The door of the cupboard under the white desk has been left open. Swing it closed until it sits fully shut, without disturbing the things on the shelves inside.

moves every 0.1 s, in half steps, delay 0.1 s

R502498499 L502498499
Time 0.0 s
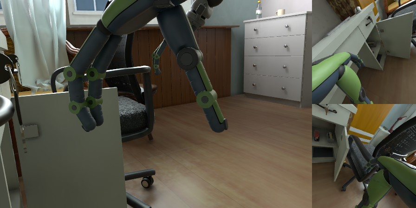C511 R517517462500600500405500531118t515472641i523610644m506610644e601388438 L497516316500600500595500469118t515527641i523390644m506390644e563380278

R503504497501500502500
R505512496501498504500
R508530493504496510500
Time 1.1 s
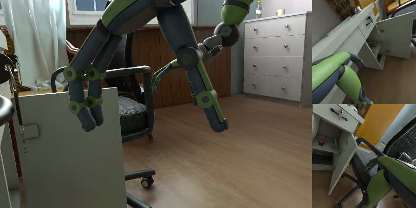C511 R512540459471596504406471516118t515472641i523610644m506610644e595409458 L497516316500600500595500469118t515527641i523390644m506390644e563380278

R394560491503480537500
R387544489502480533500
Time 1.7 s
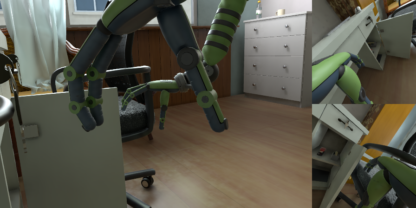C511 R485553456445584499416445500118t515472641i523610644m506610644e583438466 L497516316500600500595500469118t515527641i523390644m506390644e563379278

R445500489501494510500
R469498495
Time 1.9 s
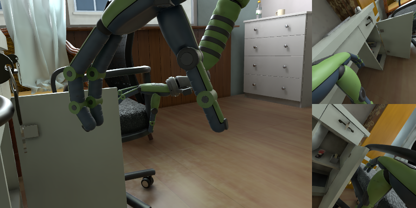C511 R477554454442581497419442497118t515472641i523610644m506610644e581444465 L497516316500600500595500469118t515527641i523390644m506390644e563379278

hold
hold
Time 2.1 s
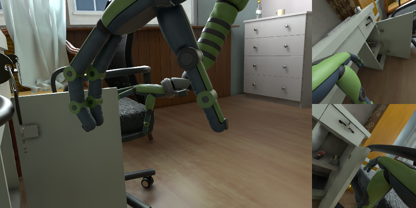C511 R474554454440580497420440496118t515472641i523610644m506610644e579446465 L497516316500600500595500469118t515527641i523390644m506390644e563379278

hold
hold
R502498499
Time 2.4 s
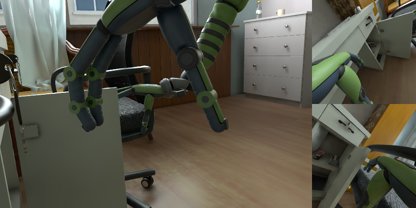C511 R473554454440580497420440496118t515472641i523610644m506610644e579446464 L497516316500600500595500469118t515527641i523390644m506390644e563379278

hold
R502496499
R502496499
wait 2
R502498499
R503498495500498500500
R507498486
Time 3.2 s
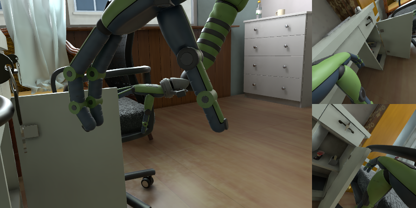C511 R473553454440580497420440496118t515472641i523610644m506610644e579446464 L497516316500600500595500469118t515527641i523390644m506390644e563379278

R510496472500496500500
R516496457
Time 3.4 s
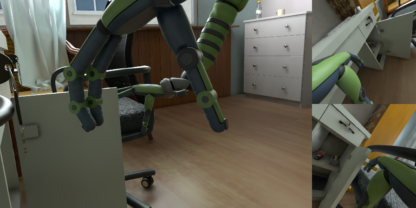C511 R474553453440580496420440495118t515472641i523610644m506610644e579446464 L497516316500600500595500469118t515527641i523390644m506390644e563379278

R519496439501494502500
R523498422501494502500
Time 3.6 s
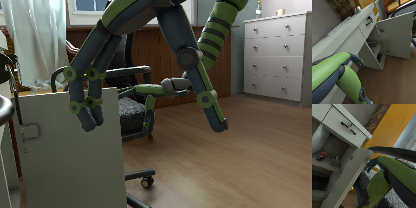C511 R475553450440580496420440494118t515472641i523610644m506610644e579445464 L497516316500600500595500469118t515527641i523390644m506390644e563379278

R521498402500492500500
R518498389500490500500
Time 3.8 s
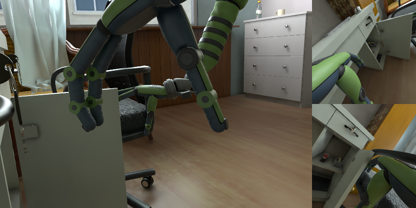C511 R476553444440580495421439493118t515472641i523610644m506610644e578444463 L497516316500600500595500469118t515527641i523390644m506390644e563379278

R510498377500488500500
R502498371500488500500
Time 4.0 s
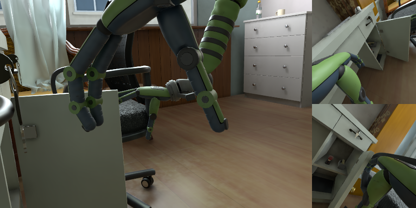C511 R478553435440580493421440491118t515472641i523610644m506610644e576443460 L497516316500600500595500469118t515527641i523390644m506390644e563379278

R492498369500490500500
R484498371500490500500
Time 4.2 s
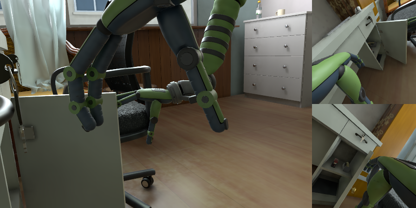C511 R478553425440580491421439488118t515472641i523610644m506610644e573443457 L497516316500600500595500469118t515527641i523390644m506390644e563379278

R471498375500488500500
R461498378500488500500
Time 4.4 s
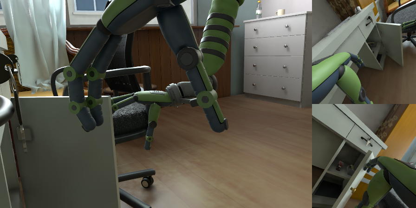C511 R477553414440580490422440486118t515472641i523610644m506610644e570443452 L497516316500600500595500469118t515527641i523390644m506390644e563379278

R452498386500488500500
R447498395500490500500 L501498502
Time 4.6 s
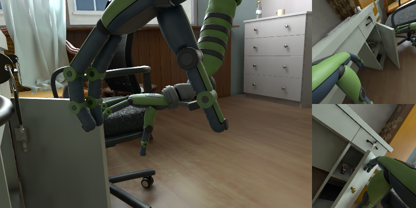C511 R474553404441580487422439483118t515472641i523610644m506610644e566444447 L497516316500600500595500469118t515527641i523390644m506390644e563379278

R443496409500492500500
R441496419500492500500
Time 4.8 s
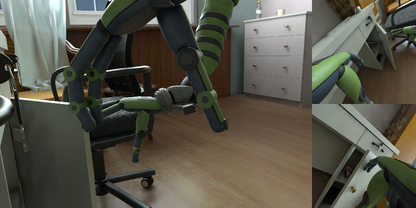C511 R469553394441580486423440481118t515472641i523610644m506610644e563446442 L497516316500600500595500469118t515527641i523390644m506390644e563379278

R441496432500492500500
R445498442
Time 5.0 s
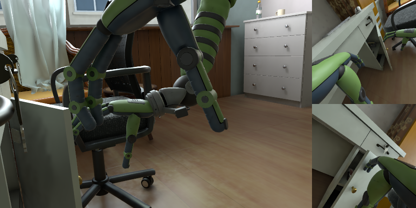C511 R464553387442580484423440479118t515472641i523610644m506610644e560448437 L497516316500600500595500469118t515527641i523390644m506390644e563379278

R449498454500494503500
R455498460
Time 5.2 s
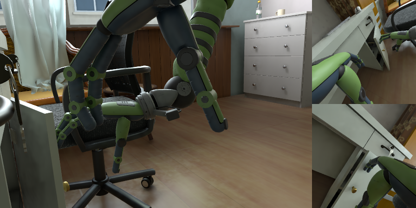C511 R459553382442580483423440478118t515472641i523610644m506610644e558450433 L497516316500600500595500469118t515527641i523390644m506390644e563379278

R461496470498496501500
R466496473500496500500
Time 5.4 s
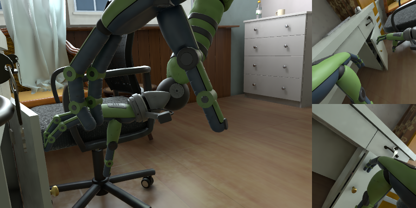C511 R455553378442580482424439477118t515472641i523610644m506610644e557452430 L497516316500600500595500469118t515527641i523390644m506390644e563379278

R470496481500496500500
R474498483
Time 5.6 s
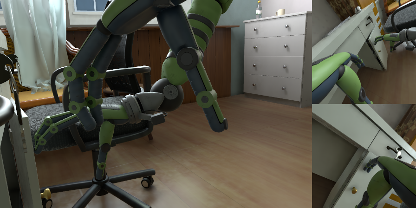C511 R452553376442580481424439476118t515472641i523610644m506610644e556453428 L497516316500600500595500469118t515527641i523390644m506390644e563379278

R477498486500498500500
R478498487
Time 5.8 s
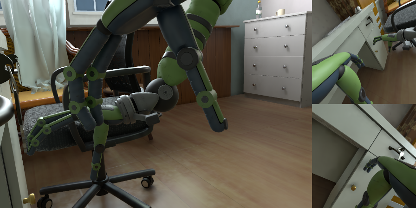C511 R450553374443580481424440475118t515472641i523610644m506610644e555455427 L497516316500600500595500469118t515527641i523390644m506390644e563379278

hold
R493498495
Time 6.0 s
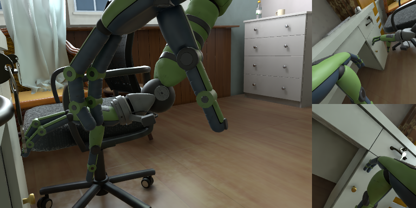C511 R448553373443580481424440475118t515472641i523610644m506610644e555456426 L497516316500600500595500469118t515527641i523390644m506390644e563379278

hold
hold
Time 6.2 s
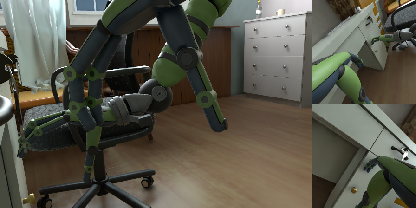C511 R447553373443580481424440475118t515472641i523610644m506610644e555456425 L497516316500600500595500469118t515527641i523390644m506390644e563379278

hold
R511498506
R523498512
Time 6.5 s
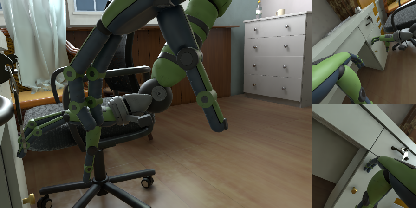C511 R447553373443580481424440475118t515472641i523610644m506610644e555456425 L497516316500600500595500469118t515527641i523390644m506390644e563379278

R547498523
R568498533
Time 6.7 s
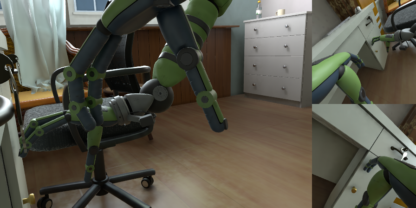C511 R448553373443580481424440475118t515472641i523610644m506610644e555455426 L497516316500600500595500469118t515527641i523390644m506390644e563379278

R590498546
R605498554
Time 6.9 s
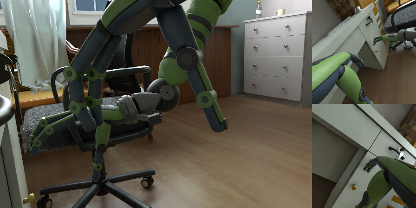C511 R453553376443580481425440475118t515472641i523610644m506610644e556453429 L497516316500600500595500469118t515527641i523390644m506390644e563379278

R604498553
R594498548
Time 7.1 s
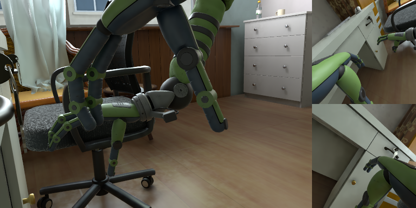C511 R461553380443580481425439475118t515472641i523610644m506610644e558450434 L497516316500600500595500469118t515527641i523390644m506390644e563379278

R571500536500498500500
R551500525
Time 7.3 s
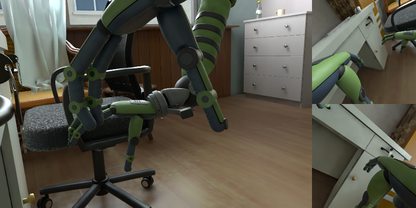C511 R470553384442579481425439475118t515472641i523610644m506610644e561447438 L497516316500600500595500469118t515527641i523390644m506390644e563379278

hold
R512498505
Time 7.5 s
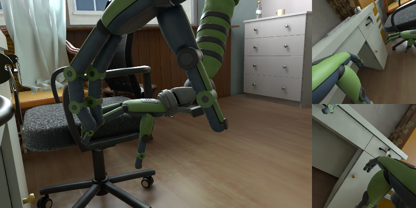C511 R474553387442579481425439474118t515472641i523610644m506610644e563445441 L497516316500600500595500469118t515527641i523390644m506390644e563379278

hold
hold
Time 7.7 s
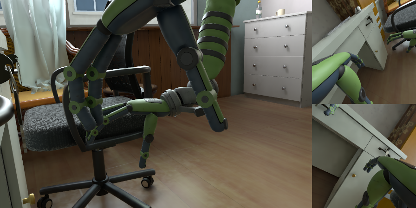C511 R476553387443579480425439474118t515472641i523610644m506610644e563445442 L497516316500600500595500469118t515527641i523390644m506390644e563379278

hold
hold
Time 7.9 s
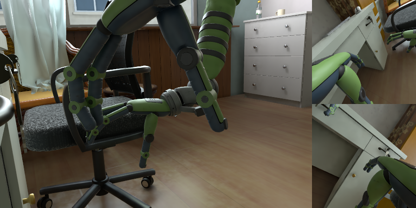C511 R476553387443580480425439474118t515472641i523610644m506610644e563445442 L497516316500600500595500469118t515527641i523390644m506390644e563379278

hold
hold
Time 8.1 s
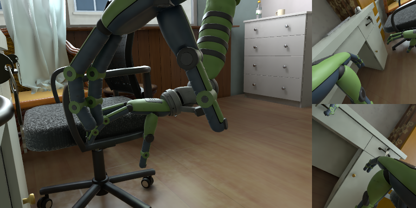C511 R476553387443580480425439474118t515472641i523610644m506610644e563445442 L497516316500600500595500469118t515527641i523390644m506390644e563379278

hold
hold
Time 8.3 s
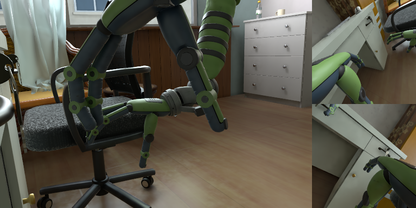C511 R476553387443580480425439474118t515472641i523610644m506610644e563445442 L497516316500600500595500469118t515527641i523390644m506390644e563379278

hold
hold
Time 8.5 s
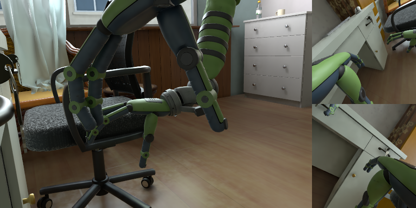C511 R476553387443580480425439474118t515472641i523610644m506610644e563445442 L497516316500600500595500469118t515527641i523390644m506390644e563379278

done
